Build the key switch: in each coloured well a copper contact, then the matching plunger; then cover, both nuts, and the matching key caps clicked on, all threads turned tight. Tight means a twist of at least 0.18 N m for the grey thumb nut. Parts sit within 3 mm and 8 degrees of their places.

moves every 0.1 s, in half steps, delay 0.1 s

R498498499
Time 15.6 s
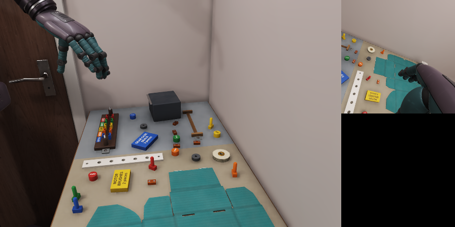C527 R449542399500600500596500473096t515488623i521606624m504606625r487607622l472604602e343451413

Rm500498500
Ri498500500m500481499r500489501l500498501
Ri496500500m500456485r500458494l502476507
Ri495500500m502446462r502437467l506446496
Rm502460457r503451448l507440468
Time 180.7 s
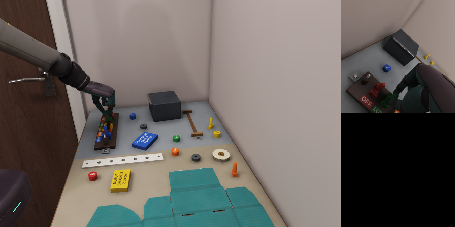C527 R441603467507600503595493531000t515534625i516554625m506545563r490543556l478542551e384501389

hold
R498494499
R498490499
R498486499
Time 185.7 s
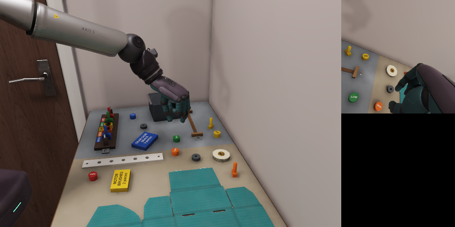C527 R504588423501600499597499477011t515528625i515566626m507543574r490540566l478539559e406502382

R630522401502530501500
R628528402502532501500
R621538407500530500500
R610548415500528500500
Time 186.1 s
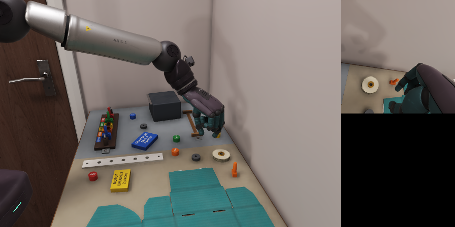C527 R528592405500600500591500459011t515528625i515566626m507543574r490540566l478539559e421510383

R585556435501524498500
R558556455501518498500
R530544475501512498500
hold
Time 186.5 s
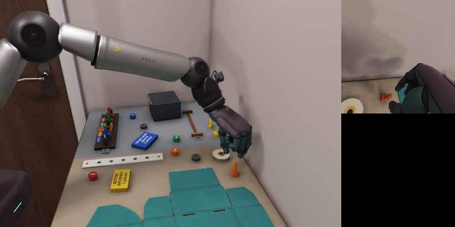C527 R542601395499600500585500447011t515528625i515566626m507543574r490540566l478539559e434521384

R503510493
hold
hold
hold
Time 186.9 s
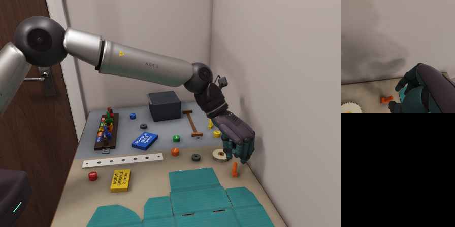C527 R543604394500600500584500446011t515528625i515566626m507543574r490540566l478539559e436523385

R496502498
R495508497
R496514498
R496520498
R498526499
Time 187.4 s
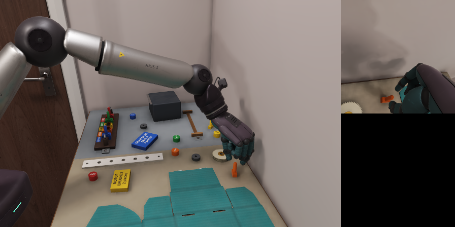C527 R543605394500600500584500446011t515528625i515566626m507543574r490540566l478539559e437523385

R496526498
R496518498
hold
hold
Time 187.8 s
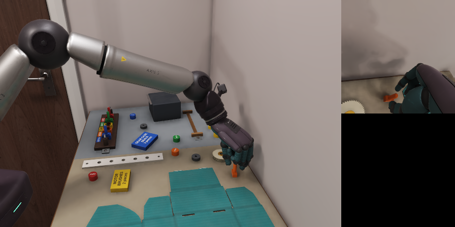C527 R543609394500600500584500446011t515528625i515566626m507543574r490540566l478539559e437525386

hold
Rt500506500i501494500
hold
Rt500506500i501494500
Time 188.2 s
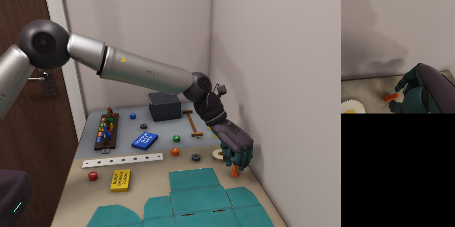C527 R542610394500600500584500446007t515531625i515563626m506543574r490540566l478539559e437525386

Rt500505500i500494500
Rt500505500i500494500
Rt500506500i501494500
Rt501505498i501495498
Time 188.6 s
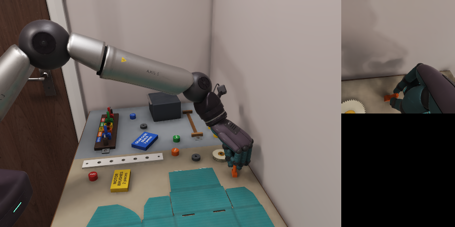C527 R542610394500600500584500446000t515535625i516558626m506543574r490540566l478539559e437525386

Rt501509496i502491496m500500498r500500498l501500498
R498498499t501512495i502488494m500500497r500500497
R498488499m500500497r500500497l501501497
R496472500500498500500i502489496m500500497r500500497
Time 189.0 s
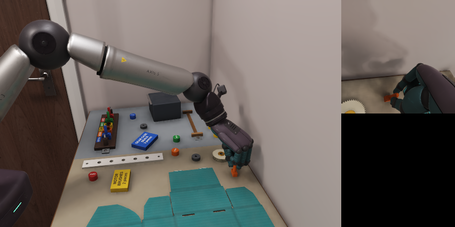C527 R542610394500600500584500446000t515536624i516556625m506543572r490540564l479539558e437525386

R477450511500484500500m500500497r500500497l501500498
R453434524500468500500t502511496m500500497r500500497l500500498
R416432544500452500500
R389440560499440497500i501488496m500500497r500501497l500500498
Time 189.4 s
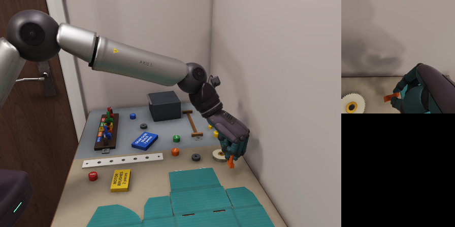C527 R538602396500600500589500455000t515537624i517557625m507543568r490540560l479540554e434520384

R368454571499434497500
R359466576501432498500m500500497r500501498l500501498
R355474579500430500500
R355480579500430500500t503511497m500501498r500501498
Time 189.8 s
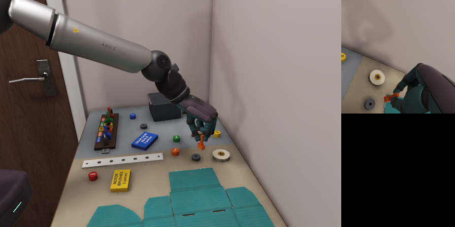C527 R518595408501600500599499490000t514537624i516556626m507544565r490541558l479541552e418506377

R355486579500430500500
R353490578500430500500i502489496m500501498r499501499l500501499
R353494578501432498500
R353498578501432498500
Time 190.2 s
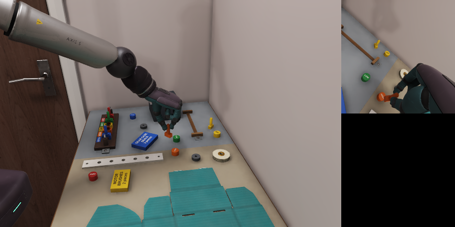C527 R495593421502600500596498529000t515536624i516556625m507545563r490542556l478542551e406497368

R353502578503432499500
R353504578502430501500
R355508579502430501500
R358514578502430501500
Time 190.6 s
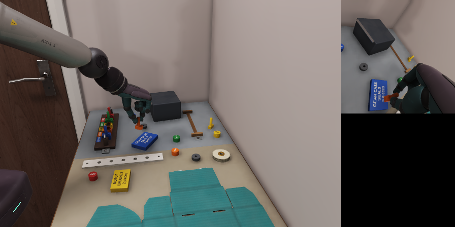C527 R471593434502600501577498563000t515536624i516556626m507545563r489542556l478542551e399494361

R364522574502434501500
R377528565502440501500
R404532551502452501500
R434534535502464501500
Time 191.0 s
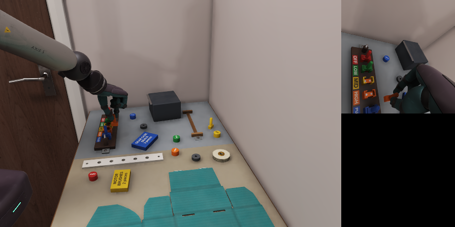C527 R452596445502600502553497585000t515536624i516556626m507545563r489542556l478542551e400494358

R464524520502478501500
hold
R492504503
hold
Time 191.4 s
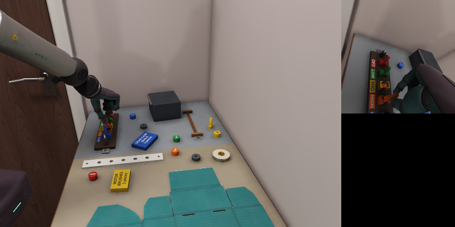C527 R443601449502600503539497592000t515536624i516556626m507545563r489542556l478542551e405495358

hold
hold
R499500497500502500500
R499502497499508502500
R499506497499510502500
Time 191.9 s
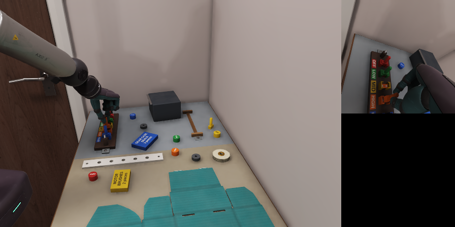C527 R443601450501600503538497592000t515536624i516556626m507545563r489542556l478542551e406495358

R496508498
R499510497
R499510497
R499510497
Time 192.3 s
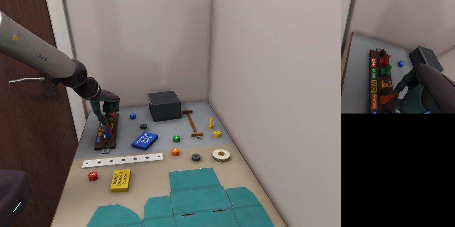C527 R443602450500600502542498591000t515536624i516556626m507545563r489542556l478542551e404495360

R498510499
R498510499
hold
hold
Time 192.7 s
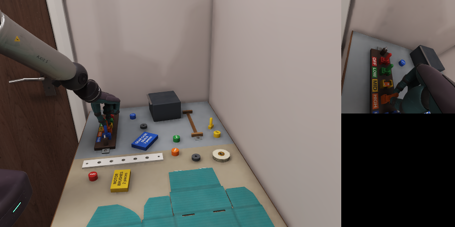C527 R443604450500600502542498591000t516536624i516556625m507545563r489542556l478542551e405496361

hold
Rt501509497i501492497r500501500
Rt500503499i500497499
Rt500499500i500501500r500499500
Rt500497500i500503500r500499500
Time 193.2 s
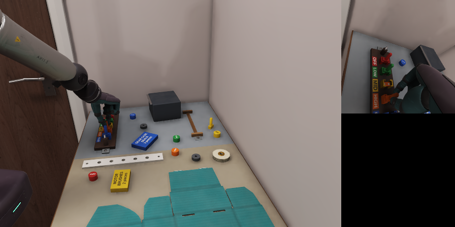C527 R443605450501600502542498591000t515536624i516557626m507545563r490543556l478542551e405496362

R499500497t501495500i500505500
Rt500492500i499509500m500499505r500499504l501498502
Rt500495500i499506500m500499504l500499503
Rm500499508r500499507l501498506
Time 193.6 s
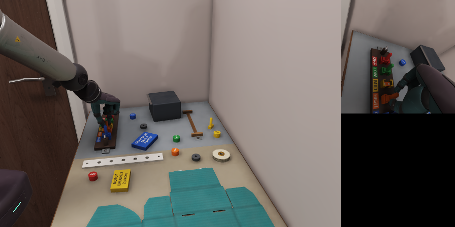C527 R443605450501600502542498591008t515531624i516562626m507544564r490541557l478541551e405496362

hold
Rm499501504r500500504l500500502
R498496499m499500502r500500502l500500502
R498482499m500500502r500500502
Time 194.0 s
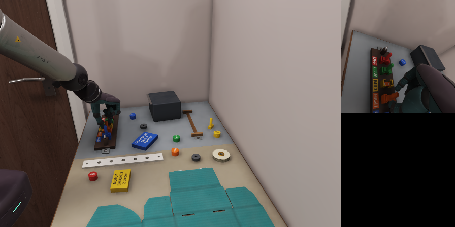C527 R443605449501600502542498591011t515528624i515566626m506543571r490540564l479539557e405496362

R503466499m500500502
R526454501498498495500m500500502l501500501
R556452505495494491500
R591458509494490488500
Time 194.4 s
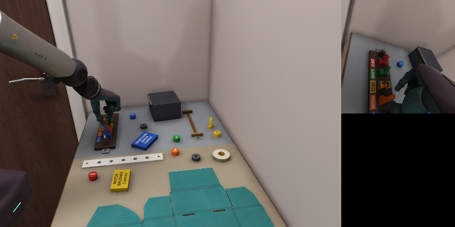C527 R444601450501600502542497591011t515528624i515566626m506543574r490540566l479539559e404495360

R619468511493488488500
R636478513494486486500
R644484514493486483500
R647490513494486481500
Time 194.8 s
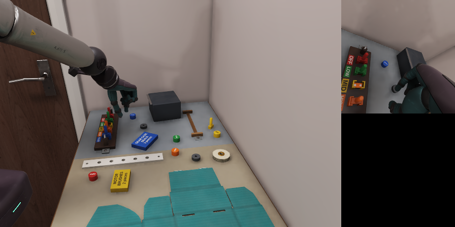C527 R461595452508600499536498593011t515528624i515566626m506543574r490540566l479539559e412498360

R647494513494486481500
R647498513495486482500
R647500513495486482500
R645504513495486482500
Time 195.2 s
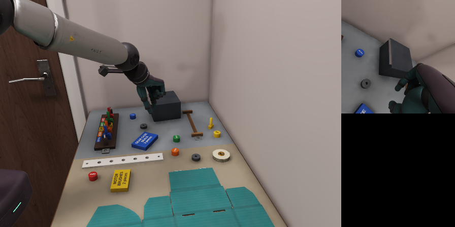C527 R486594454518598496528499596011t515528624i515566626m506543574r490540566l479539559e427506363

R645508513495486482500
R645514513495486482500
R643520512496486480500
R632526513497486483500
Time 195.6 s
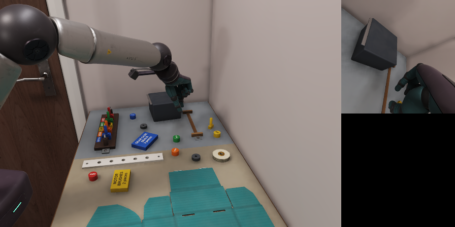C527 R511595457527596495520500598011t515528624i515566626m506543574r490540566l479539559e441518366

R616532509497488483500
R586536506498490486500
R556538503499492488500
R528526502
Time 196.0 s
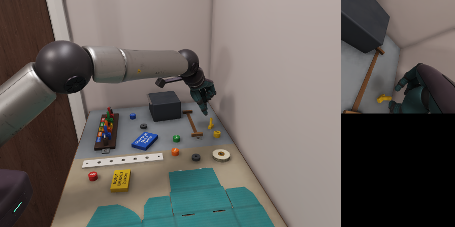C527 R529599459535594495514500599011t515528624i515566626m506543574r490540566l479539559e451534371

hold
hold
hold
hold
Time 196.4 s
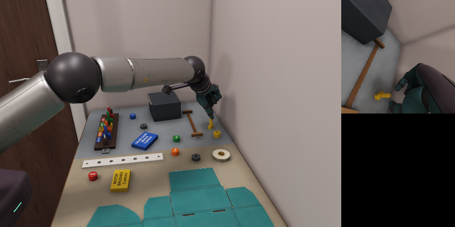C527 R535604459538592496511500599011t515528624i515566626m506543574r490540566l479539559e453538372

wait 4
R497502496
R497506496
R497514496
R496522498
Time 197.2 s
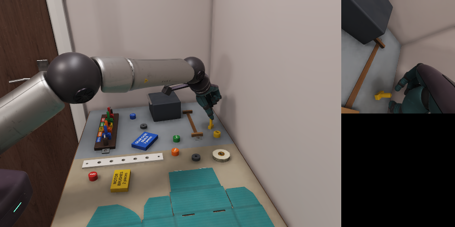C527 R535604459539592496511500599011t515528624i515566626m506543574r490540566l479539559e453538372

R496526498
R496526498
hold
hold
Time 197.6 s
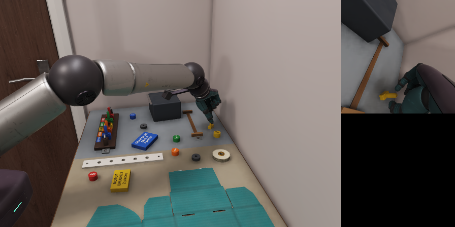C527 R535609459539592496511500599011t515528624i515566626m506543574r490540566l479539559e454539372

R498502499
hold
hold
hold
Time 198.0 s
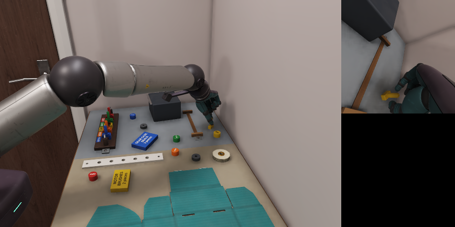C527 R535610459539592496511500599011t515528624i515566626m506543574r490540566l479539559e454540372

Rt500505500i500494500
hold
Ri501494500
Rt500504500i501494500
Rt500504500i501494500
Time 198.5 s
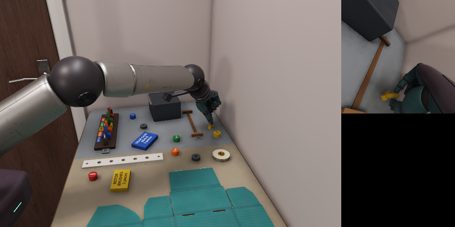C527 R535610459539592496511500599004t515532624i516560626m506543574r490540566l479539559e454540372

Rt500504500i501494500
Rt500501500i500497499
Rt500506498i501493497m500500499r500500499
Rt501510496i502490495m500500497r500500497l500500497
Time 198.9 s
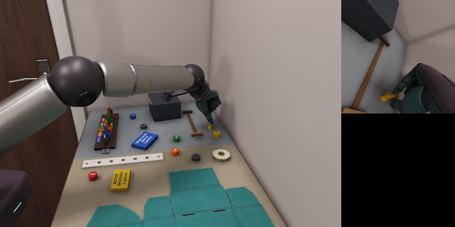C527 R535610459539592496511500599001t515534625i516556626m506543574r490540566l479539559e454540372

Rt501512496i502489496
R496490498m500500497r500500497
R496480498i501489496m500500497r500500497l501501498
R486462497500504500500m500500497l501501498
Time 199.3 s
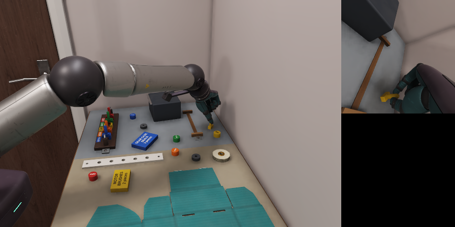C527 R535609459539592496511500599000t515535624i517555626m506543571r490540562l479539556e454540372

R467442500500512500500m500500497r500500497l500501498
R433432501500520500500
R397434501501528498500m500500497r500501497l500500498
R369446499501534498500
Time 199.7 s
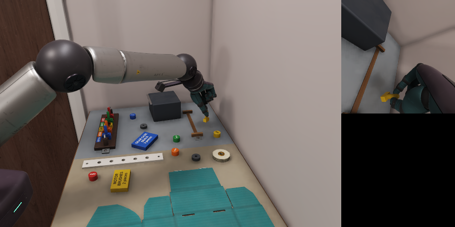C527 R530602460538592494516500599000t515535624i516555625m506544568r490540560l479541554e450532372

R355460496503536499500m500500497r500501498l500501498
R349470496502536501500
R347478495502536501500
R346484497502536501500m500501498r500501499
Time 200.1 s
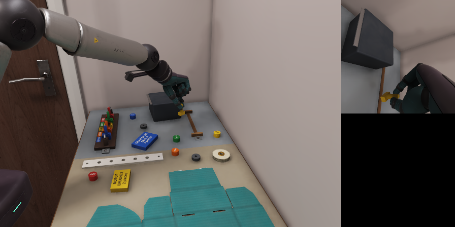C527 R505595460537592487536499593000t515535624i516555625m506544564r490541557l478541552e429512377

R346488497503538499500
R345492498503538499500
R345496498501538498500
R345502498500538500500e387480514
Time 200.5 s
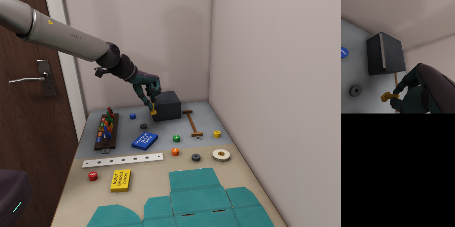C527 R480593459534592481555498584000t515535624i516555625m506545563r490542556l478542551e404502383

R345510498500536500500
R352516499501536498500
R362522500501534498500
R386528501501528498500e456504512
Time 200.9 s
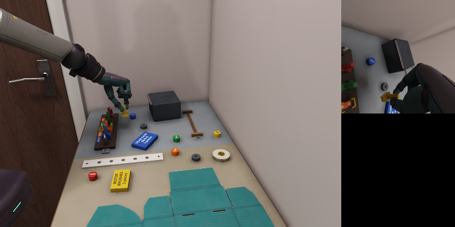C527 R455595459529592475570497571000t515535624i516555625m506545563r490542556l478542551e387500385

R416534499500522500500e483508516
R448530497500516500500e499508515
R474520499
hold
